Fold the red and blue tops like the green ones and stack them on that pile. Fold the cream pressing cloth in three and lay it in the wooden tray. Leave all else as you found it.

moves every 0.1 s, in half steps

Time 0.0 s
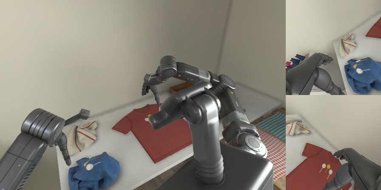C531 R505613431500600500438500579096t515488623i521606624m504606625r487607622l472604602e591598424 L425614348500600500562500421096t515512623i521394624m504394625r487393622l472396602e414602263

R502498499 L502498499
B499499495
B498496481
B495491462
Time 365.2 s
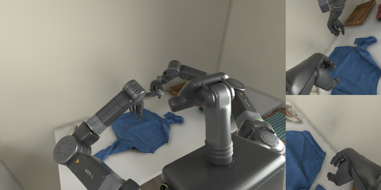C531 R514632465500600500428500570026t515526624i521567626m504568626r488568622l472570609e604606428 L492627412499600501505501400026t515474624i521433626m504432626r488432622l472430610e435614347

R458542536500492500500 L587542539499520498500
R459542534500494500500 L588544541500516500500
R460544531500494500500 L589548543500514500500
R461544525500494500500 L584550541502512499500e553520544
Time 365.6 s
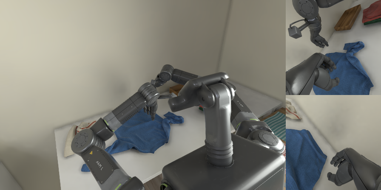C531 R506641472501600499425501566026t515526624i521567626m504568626r488568622l472570609e595609428 L509636421500600499492499400026t515474624i521433626m504432626r488432622l472430610e446618358

R466544521 L575552537502512499500e549522535
R470544516503496501500 L563554532502512499500e542526527
R477544512503496501500 L550552525502510499500
R481544508501496502500 L537550518502508499500
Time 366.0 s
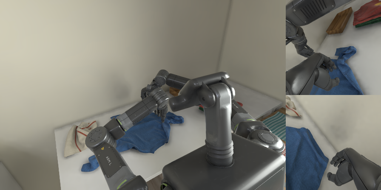C531 R500649476501600499423501564026t515526624i521567626m504568626r488568622l472570609e589613428 L521645427500600500485499401026t515474624i521433626m504432626r488432622l472430610e454622364

R487544505 L527548513502506499500
R489544501500498500500 L518548508500504500500
R493548499 L512548505
R495548498 L507546501
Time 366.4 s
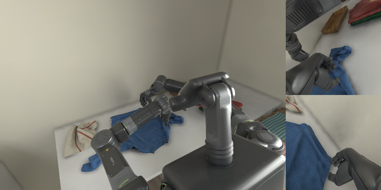C531 R497659477501600499422501562026t515526624i521567626m504568626r488568622l472570609e587618428 L527656430500600499482499402026t515474624i521433626m504432626r488432622l472430610e457628365

R499532498 L502530499
L501512497
hold
hold
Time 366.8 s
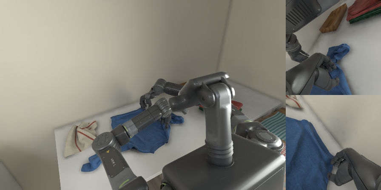C531 R497664477501600499422501562026t515526624i521567626m504568626r488568622l472570609e587621428 L527661430500600500482500402026t515474624i521433626m504432626r488432622l472430610e457630365

hold
R499500498 L499504498
R499504498 L497510499502502499500
R499506498503500501500 L497514499
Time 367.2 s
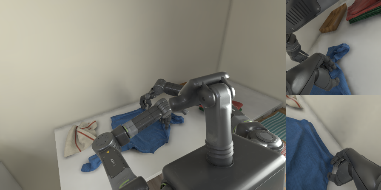C531 R497664477501600499422501562026t515526624i521567626m504568626r488568622l472570609e587621428 L527662430500600500481500402026t515474624i521433626m504432626r488432622l472430610e457631364

R499506498 L496512497
L498508496
hold
hold
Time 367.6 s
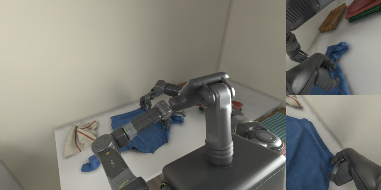C531 R497665478500600500422500562026t515526624i521567626m504568626r488568622l472570609e587622428 L527664430500600500481500402026t515474624i521433626m504432626r488432622l472430610e457633364

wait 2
R499500498 L501500497
R499502498
R500504496 L501502497
R500504496 L499500498
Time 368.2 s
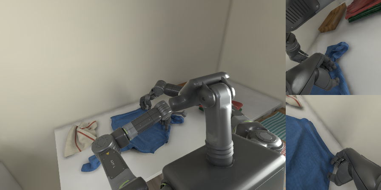C531 R497666478500600501422500562026t515526624i521567625m504568626r488568622l472570609e587622428 L527664430500600500481500402026t515474624i521433626m504432626r488432622l472430610e457633364

R501506497 L499500498
hold
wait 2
L499500498
Ri501501500
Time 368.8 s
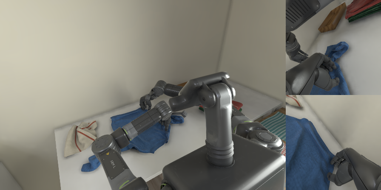C531 R497666478500600501422499562026t515526624i521567625m504568626r488568622l472570609e587622428 L527665430500600500481500402026t515474624i521433626m504432626r488432622l472430610e457633364

L499500498
L499500498
hold
Ri500501500 L499500498
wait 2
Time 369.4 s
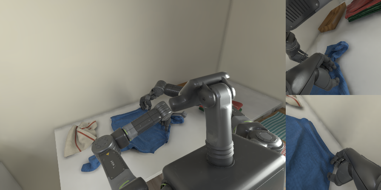C531 R497666478500600501422499563026t515526624i521567625m504568626r488568622l472570609e587622428 L527665430500600500481500402026t515474624i521433625m504432626r488432622l472430610e457633364

Rt500504500i500497500m500494499r500495500l500495500 L501500497t500495500i500505500m500506500r500505500l500505500
hold
Rt500504500m500494500r500495500l500495500 Lt500495500i500506500m500506500r500505500l500506500
Rt500504500i500497500m500496500r500495500l500495500 L499500498t500496500i500506500m500506500r500505500l500506500
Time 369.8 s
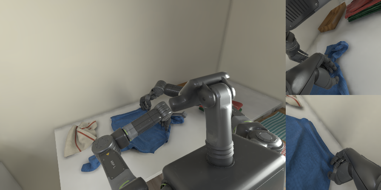C531 R497666478500600501422499563018t515530624i521565625m504561625r488562622l472565609e587622428 L527665430500600500481500402015t515469624i521438626m504438626r488437622l472436610e457634364

Rt500504500m500495500r500495500l500495500 Lt500496500i500506500m500506500r500505500l500506500
Rt500504500i500497501m500495500r500495500l500495500 L499502498t500495500i500506500m500506500r500505500l501506500
Rt500504500i500497501m500495500r500494500l500495500 Lt500495500i500506500m500506499r500505500l501507499
R501506497t500505500i500496500m500495500r500495500l500495500 Lt500495500i500506500m500506500r500505500l500506499
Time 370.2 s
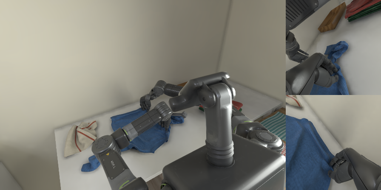C531 R497666478500600501422499563010t515534625i521562626m504556625r487556622l472558609e587622428 L527666430500600501481501402005t515465625i521445626m504445626r488443622l473444609e457634364

Rt500505500i500494500m500495500r500494500l501495500 L499502498t500494499i500507499m500506499r500505500l500506500
R501506497t500505500i500494500m500495500r500494500l501495500 Lt500493499i500507498m500506499r500505500l500505500
Rt500506500i500494500m500495500r500494500l500495500 Lt500493499i500506498m500506499r500505500l500504500
Rt499506500i500493500m500494500l500495500 Lt501490497i499506498m500503499r500506500
